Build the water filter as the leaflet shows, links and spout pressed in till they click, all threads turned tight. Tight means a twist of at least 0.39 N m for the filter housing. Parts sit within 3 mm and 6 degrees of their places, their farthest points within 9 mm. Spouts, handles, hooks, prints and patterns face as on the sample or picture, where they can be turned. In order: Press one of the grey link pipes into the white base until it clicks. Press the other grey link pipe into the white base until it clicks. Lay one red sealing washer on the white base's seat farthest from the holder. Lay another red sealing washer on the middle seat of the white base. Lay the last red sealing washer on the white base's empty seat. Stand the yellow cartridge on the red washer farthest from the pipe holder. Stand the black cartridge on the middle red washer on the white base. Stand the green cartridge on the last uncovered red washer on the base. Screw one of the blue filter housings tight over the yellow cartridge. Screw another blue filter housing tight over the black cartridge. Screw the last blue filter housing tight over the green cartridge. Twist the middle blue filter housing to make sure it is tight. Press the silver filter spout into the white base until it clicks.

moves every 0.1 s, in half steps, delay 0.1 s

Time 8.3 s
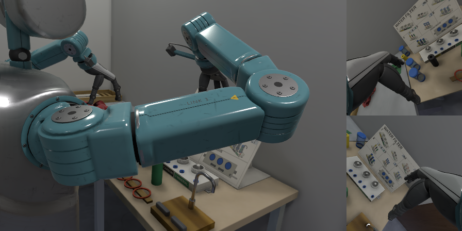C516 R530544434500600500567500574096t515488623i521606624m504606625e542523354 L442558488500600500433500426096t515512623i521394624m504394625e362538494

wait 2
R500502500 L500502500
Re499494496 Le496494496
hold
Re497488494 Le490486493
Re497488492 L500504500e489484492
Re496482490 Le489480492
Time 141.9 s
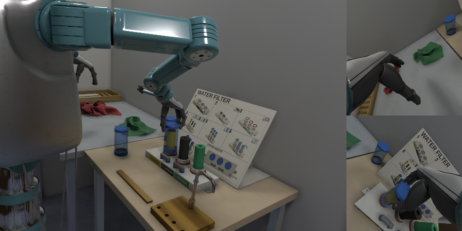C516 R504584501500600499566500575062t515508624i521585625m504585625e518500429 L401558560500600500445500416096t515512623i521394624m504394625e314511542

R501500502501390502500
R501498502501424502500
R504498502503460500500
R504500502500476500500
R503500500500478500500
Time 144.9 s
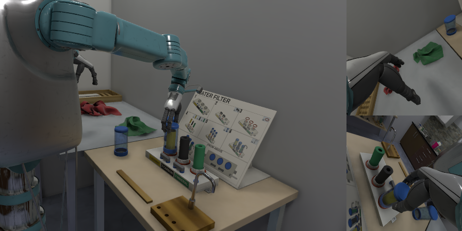C516 R505584500500600500463499407062t515508624i521585625m504585625e496511462 L401558560500600500445500416096t515512623i521394624m504394625e314511542

R503500500502500499500t500505500i500495500m500495500
Rt500505500m500495500
R502500499500504500500t500505500i500495500m500495500
R500500500500522500500t500504500i500495500m500495500
R499502498500544500500t500499500i500495500m500495500e505502494
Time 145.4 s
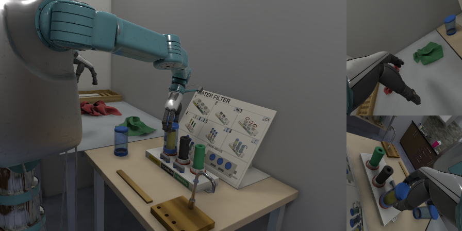C516 R505584500500600500460500408052t515512624i521579625m504579626e496511462 L401558560500600500445500416096t515512623i521394624m504394625e314511542

R499502498500574500500t501506500m500498500
R500502500502598499500t502523497i500487498m500494498
R500502500500610500500t503538491i499479495m500489497
R500502500501612502500t504541488i499475493m500487496e566490415
R498500501501612502500t505541487i499473493m501484496
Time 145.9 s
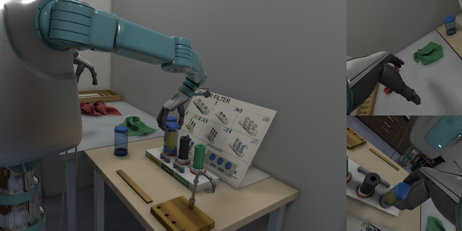C516 R505585500501600500407501464047t514515624i521577625m504577625e503512453 L402558560500600500445500416096t515512623i521394624m504394625e314511541

R498500501500612500500
R498500501501612502500e549482392
R498500501503612500500
R498500501503604500500
R501502502502594499500e516460442
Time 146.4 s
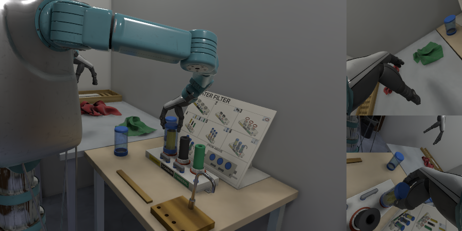C516 R505585501501600499421501561046t515515625i522577625m504577625e518508427 L401558559500600500445500416096t515512623i521394624m504394625e314511542

R501500502500576500500
R498500501501552502500
R498500501501534502500
R500500500500526500500
R501500502500526500500
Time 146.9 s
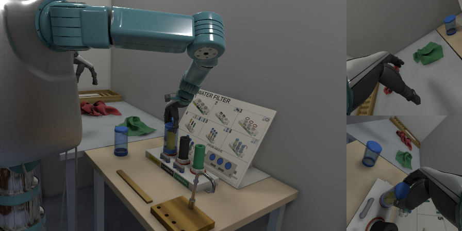C516 R505585501501600500463500593046t515515625i522577625m504577626e520498419 L402558559500600500445500416096t515512623i521394624m504394625e314511542

R501500502500526500500
R500500500500526500500e493460523
R497502500500526503500
R497502500500530503500
R497502500500546500500
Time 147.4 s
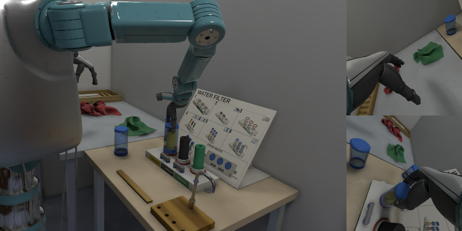C516 R505585501500600500486500599046t514515624i522577625m504577626e519490423 L401558560500600500445500416096t515512623i521394624m504394625e314511542

R501502502500566500500
R503502500500578500500
R503502500502592499500
R503500500502606499500
R503500500500614500500e482534569
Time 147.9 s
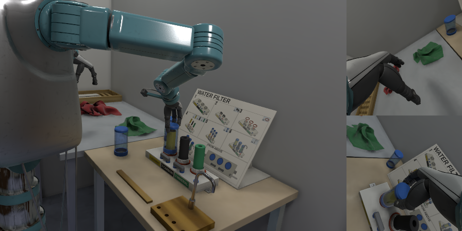C516 R505585501500600500551500586046t514515624i522577625m504577626e520505418 L401558559500600500445500416096t515512623i521394624m504394625e314511542

R503502500500614500500t506541486i498473492
R503500500499614498500e470528586
R504500499499614498500e462522589
R502500499499616498500
R502500499500612500500e458526570
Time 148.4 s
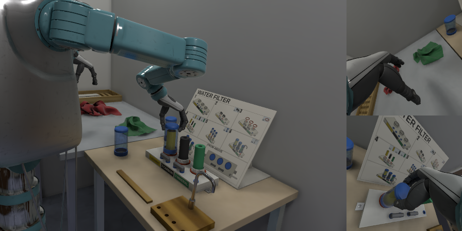C516 R505585501500600501600500500047t515515624i521576625m504576626e513513437 L401558560500600500445500416096t515512623i521394624m504394625e314511542

R502500499500596500500
R500500497497574500500
R500500497497544500500
hold
hold
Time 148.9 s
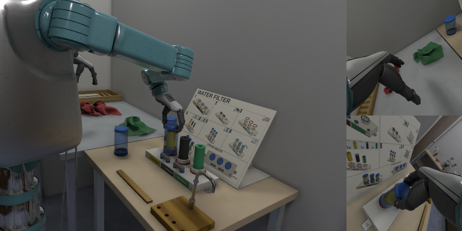C516 R505585501501600500579499439046t515515624i521576625m504577626e505518450 L401558560500600500445500416096t515512623i521394624m504394625e314511542

Rt505532492i499480495m501489497
Rt501511499i500493499m500496499
Rt499500500i500501500m500501500
R500500500t499499500i500501500m500501500
Rt500499500i500502500m500502500
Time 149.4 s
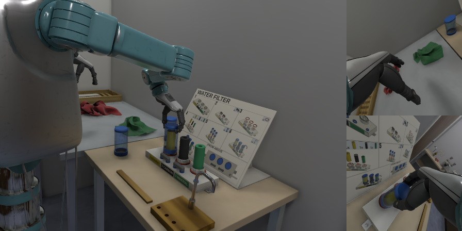C516 R506585501501600500579499439050t515512624i521578625m504578626e505518450 L401558560500600500445500416096t515512623i521394624m504394625e314511542

Rt500499500i500502500m500502500
Rt500495499i500505500m500506500
Rt501493500i500508500m500508500
Rt501496500i500505500m500505500
Rt501500501
R500500500501498502500t500502500
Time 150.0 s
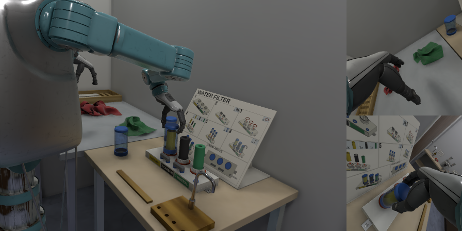C516 R505585501501600500579499439064t515506624i521585625m504586626e504518450 L401558560500600500445500416096t515512623i521394624m504394625e314511542

R500500500501488502500
R500500500500472500500t500501500
R501500502500438500500e524480472
R501500502500406500500
R500500500500390500500e543466437
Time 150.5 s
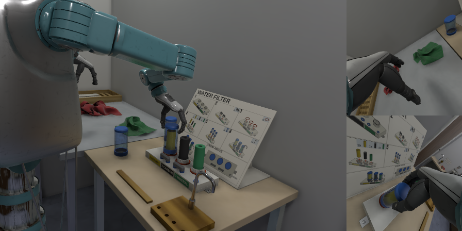C516 R506585501500600500591500459062t515508624i521585625m504586626e507516447 L401558560500600500445500416096t515512623i521394624m504394625e314511542

R497500500500386500500
R497500500500386500500
R498500501500388500500e533468415
R500500500500388500500
R500500500498388501500e518466428
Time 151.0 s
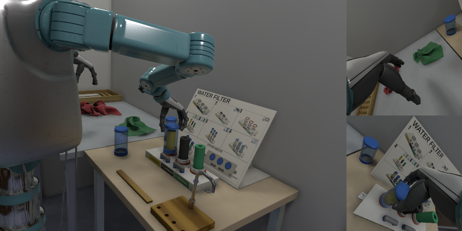C516 R505585501501600500581500558062t515508625i521585625m504586626e517508427 L401558560500600500445500416096t515512623i521394624m504394625e314511542

R499500498498396501500
R500500500501404502500e505456481
R501500502501424502500
R502496503501452502500
R501498502501470502500
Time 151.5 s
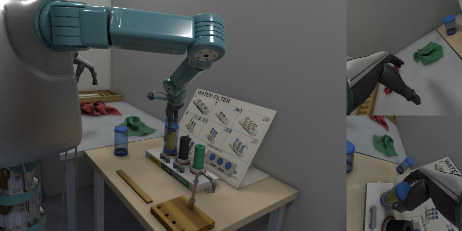C516 R505585501501600500505500600062t515508625i521585625m504586626e520498418 L401558559500600500445500416096t515512623i521394624m504394625e314511542

R500500500500476500500
R500500500500476500500e491464534
R501500502500476500500
R504500502499478498500
R501500502499478498500
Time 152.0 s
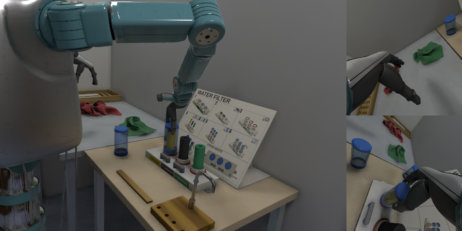C516 R505585501500600500480500598062t515508625i521585625m504586626e518489425 L401558560500600500445500416096t515512623i521394624m504394625e314511542

R499500498500476500500
R500500497500474500500
R500500500500460500500
R500500500500442500500
R500500497500428500500e493542520
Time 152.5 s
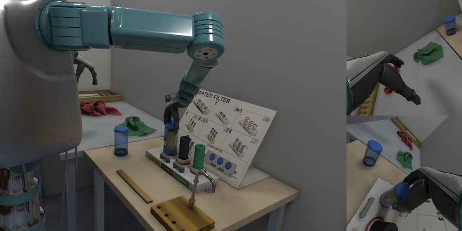C516 R505585501501600500456501590062t515508625i521585625m504586626e520500419 L401558559500600500445500416096t515512623i521394624m504394625e314511542

R500500497500414500500
R498500501500398500500
R500502500500388500500e465526599
R500500500499384498500
R502500499499384498500
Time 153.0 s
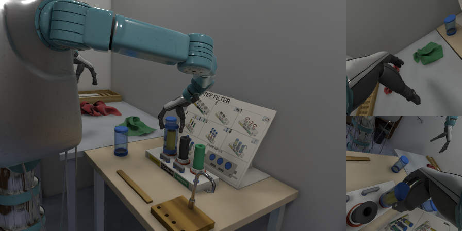C516 R505585501500600500404500528062t515508625i521585625m504586626e515510434 L401558560500600500445500416096t515512623i521394624m504394625e314511542

R500500497499384498500
R502500499498386497500e431502595
R503500500499386496500
R506498501499398496500
R504498499499416496500
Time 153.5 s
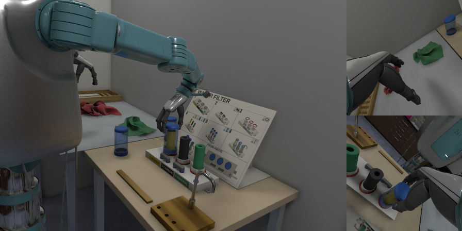C516 R505585500499600501428500431062t515508625i521585625m504586626e499513459 L401559560500600500445500416096t515512623i521394624m504394625e314511542

R504498499498448497500
R503500500499478498500
hold
hold
Ri500499500m501499500
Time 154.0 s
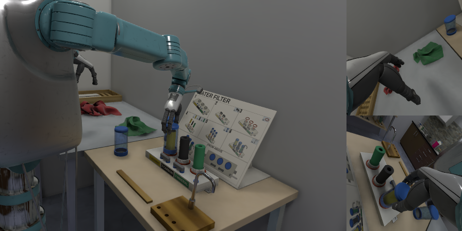C516 R505585500500600500462500407062t515508625i521585625m504586626e496512462 L401558560500600500445500416096t515512623i521394624m504394625e314511542

Rt500504500i500495500m501495500
R500500500
Rt500504500i500495500m500495500
Rt500504500i500495500m500494500
Rt500504500i500495500m500494500
Rt500499500i500499500m500494500
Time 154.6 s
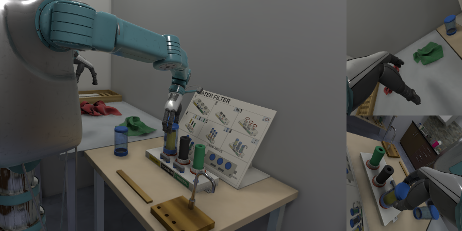C516 R505585500500600500462500407051t515512625i521579625m504578626e496512462 L401558560500600500445500416096t515512623i521394624m504394625e314511542

Rt500510499i499494499m500497499
R498500501t501526495i499484497m500492497
Rt503540489i499475494m500488496
Rt503540489i499475494m500487496
Rt504541487i499473492m500484495
hold
R499500498500514500500i499473493
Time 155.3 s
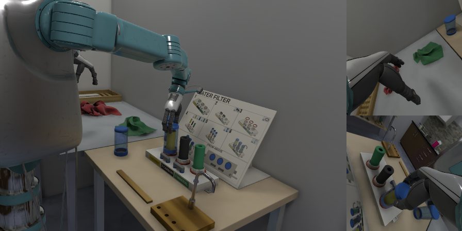C516 R505585500501600500462500407047t515515624i521577625m504577625e496512462 L402558560500600500445500416096t515512623i521394624m504394625e314511542

R499500498500536500500
R497500500500564500500e514504485
R497500500500590500500
R497500500501606502500
R498502501501610502500e561492421
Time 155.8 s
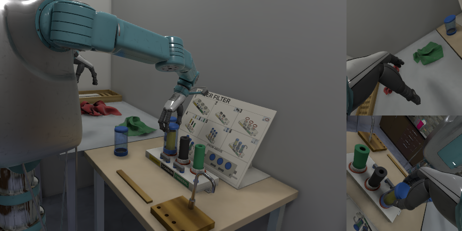C516 R505585500501600500426501432046t516515624i522576625m503576625e499513459 L402558560500600500445500416096t515512623i521394624m504394625e314511542

R498502501500610500500
R498500501500610500500
R498500501501610502500e552484390
R500500503503610500500t502541487m501485496
R500500503503606500500e530472414
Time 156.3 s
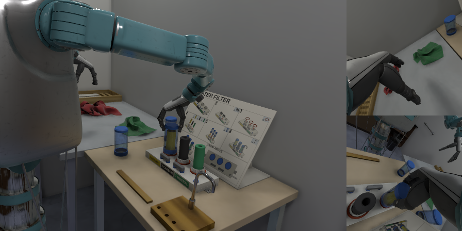C516 R505585500501600500404501527046t516515624i522576625m503576625e515510434 L402558560500600500445500416096t515512623i521394624m504394625e314511542

R501502502500598500500
R501502502501584502500
R501500502503558500500
R501500502501536502500e502468499
R501500502500528500500
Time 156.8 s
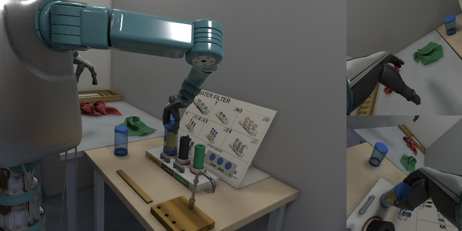C516 R505585501501600500452500588046t515515624i522577625m503576625e520502419 L401558559500600500445500416096t515512623i521394624m504394625e314511542

R501500502500528500500
R501500502500528500500
R502502503500528500500e490450533
R500502500498526501500
R497502500498528501500e500502497
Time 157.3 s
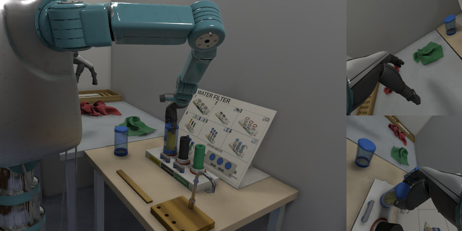C516 R505585501501600500476500597046t515515624i522576625m504576625e519491424 L401558559500600500445500416096t515512623i521394624m504394625e314511541

R497502500498544501500e513552455
R501502502500560500500
R503502500502566499500
R504502499502580499500e499546496
R506502501500598500500
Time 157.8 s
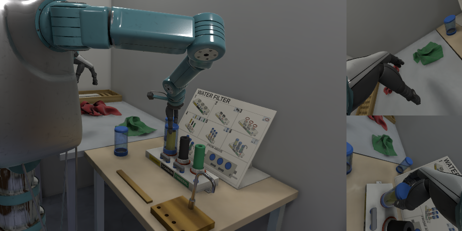C516 R504585501500600500518500598046t513515624i522576625m503577626e520500418 L402558559500600500445500416096t515512623i521394624m504394625e314511542

R506502501500610500500
R504500499500612500500e480532570
R504500499502612499500
R503502498499612498500e466528584
R503502498499612498500
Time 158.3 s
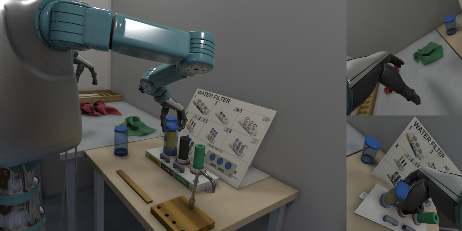C516 R505586501500600501591500541046t514515624i522576625m504576626e516510431 L401558560500600500445500416096t515512623i521394624m504394625e314511542

R503500498500610500500
R502500496500598500500e462526556
R500500497499580498500t505541487m501484495
R500500497499550498500
hold
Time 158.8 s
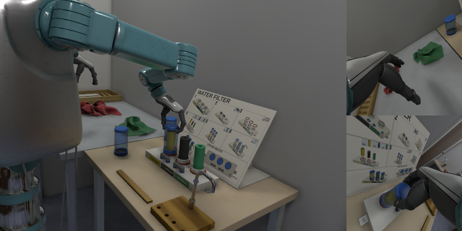C516 R505586501500600500588500452046t515515624i522576625m504576626e506517448 L402558560500600500445500416096t515512623i521394624m504394625e314511542

hold
Rt503537490i498475493m501486496
Rt501518497i499489498m501494498
Rt499500500i501500500m500501500
Rt500499500i500501500
Rt500499500i500502500m500502500
Rt500499500i500502500m500502500
Rt499497500i500504500m500504500
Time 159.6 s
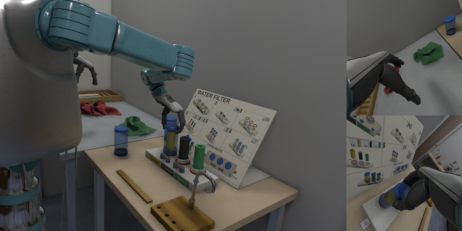C516 R505586501500600500584500445052t516512625i522579625m504578626e505518449 L401558560500600500445500416096t515512623i521394624m504394625e314511542

Rt499493499i499508500m500508500
Rt499495500i499506500m500506500
Rt499498500i499503500
Rt500501500
R498500501500492500500t500502500
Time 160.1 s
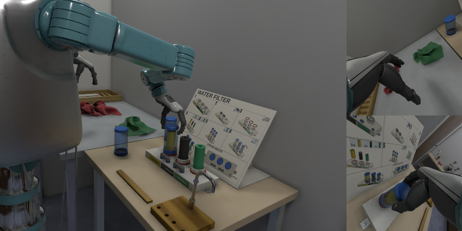C516 R505586501500600500584500445064t515506624i521586625m504585626e505518449 L401558560500600500445500416096t515512623i521394624m504394625e314511542

R498500501500480500500t500502500
R500500500500450500500
R501500502500414500500e536472455
R500500500500394500500
R500500500500390500500
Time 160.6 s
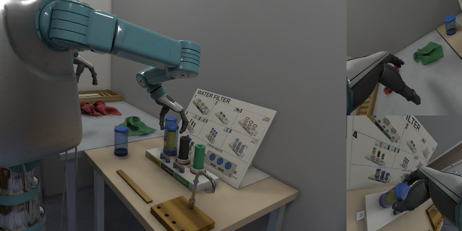C516 R505586501501600500599499489062t515508624i521586625m504585626e509515444 L401558560500600500445500416096t515512623i521394624m504394625e314511542

R498500501500388500500e538466421
R497500500498388501500
R497500500498388501500
R500500500501388502500e518468428
R500500500501396502500
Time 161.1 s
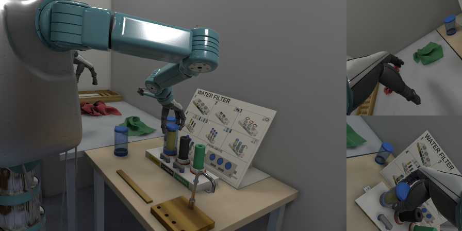C516 R505586501501600499560500580062t515508624i521586625m504585626e518507424 L401558560500600500445500416096t515512623i521394624m504394625e314511542

R499500498500404503500
R500500500500418503500e500446510
R502496503503444500500
R502498503502468499500
R501500502500478500500
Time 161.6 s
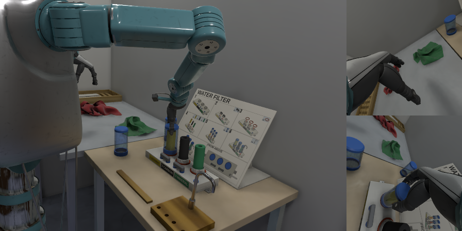C516 R504586501500600500492500600062t515508624i521586625m504585626e520495420 L401558560500600500445500416096t515512623i521394624m504394625e314511542

R503500500498480501500e490462533
R503500500500480500500
R500500503499480498500
R500498500500478500500
R499500498500478500500
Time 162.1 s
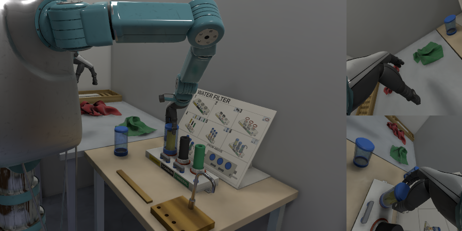C516 R505586501501600500474500597062t515508624i521586625m504585626e518490425 L401558560500600500445500416096t515512623i521394624m504394625e314511542

R500500497500478500500
R500500500500478500500
R500502500500462500500e500556487
R500502500499438498500e495570496
R502502496500422500500
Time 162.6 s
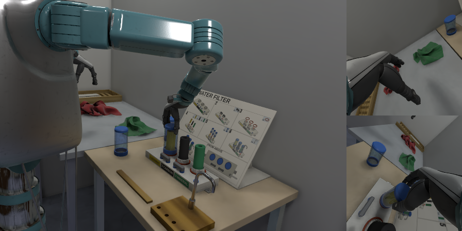C516 R504586501501600499448501585062t515508624i521586625m504585626e520502419 L401558560500600500445500416096t515512623i521394624m504394625e314511542

R500498500501408502500
R498498501500394500500
R500500500500388500500
R500500500499386498500e450508613
R500500500499386498500
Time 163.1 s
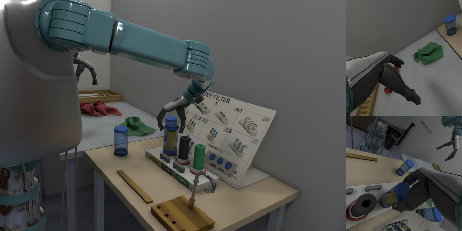C516 R505586500500600500401499511062t515508624i521586625m504585626e514514435 L402558560500600500445500416096t515512623i521394624m504394625e314511542

R501498502500386497500e434496605
R502498499499388496500
R504496499499390496500
R506498501498402497500
R504498502499422496500e477486530
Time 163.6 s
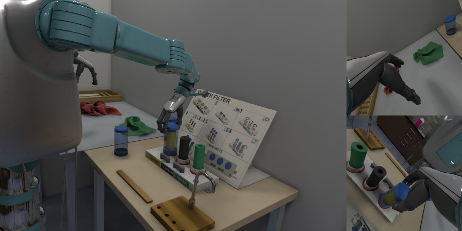C516 R504586500499600501438500422062t515508624i521586625m504585626e499514458 L401558560500600500445500416096t515512623i521394624m504394625e314511542

R504498502499454496500
R503500500
hold
R502500499500500500500
hold
Rt500502500i500498500m500498500
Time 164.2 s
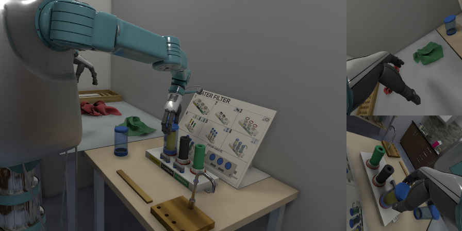C516 R505586500500600500462500407062t515508624i521586625m504585626e496513462 L401558560500600500445500416096t515512623i521394624m504394625e314511542

Rt500505500i500495500m500495500
Rm500495500
Rt500505500i500495500m500495500
R500502500500502500500t500499500i500495500m500495500
R500502500500520500500i500495500m500494500
R498500501500542500500i500495500m500494500
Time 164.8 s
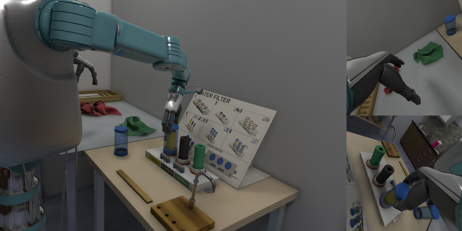C516 R505586500500600500462500408052t515512624i521579625m504579626e496513462 L401558560500600500445500416096t515512623i521394624m504394625e314511542

R498500501500574500500t500507499m500498499
R498502501500602500500t501523497i499487498m500493498
R500502500501614502500t503537491i499478494m500488496e562496430
R500500500503616500500t503540489i499475493m500486496
R498500501500618500500t503541488i499472492m501483495
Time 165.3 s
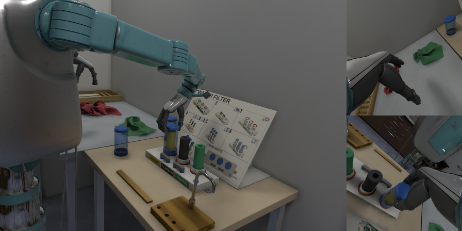C516 R505586500500600500410500456047t515514624i521576625m504577625e503514453 L401558560500600500445500416096t515512623i521394624m504394625e314511542

R500500503501618502500e558488388
R500500503501618502500
R501500502502616499500
R501500502503600500500e525472421
R501500502503580500500
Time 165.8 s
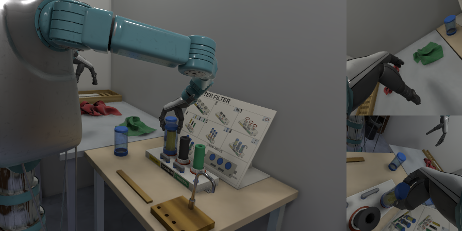C516 R504586501501600499419501558047t515514624i522576625m504576625e518510425 L401558559500600500445500416096t515512623i521394624m504394625e314511542

R503500500500570500500
R503500500500562500500
R503500500502552499500
R502500499502544499500
R502500499500542500500
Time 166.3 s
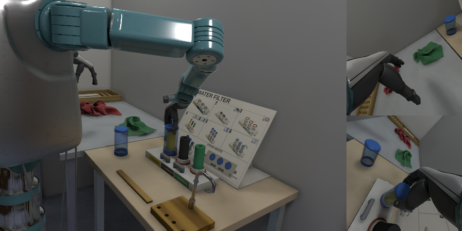C516 R505586501501600500469501595047t515514624i522575625m504576625e520501418 L401558560500600500445500416096t515512623i521394624m504394625e314511542

R502500499500542500500
R502500499500544500500
R502502499500558500500t505541487
R502500499500576500500
R502500499500590500500
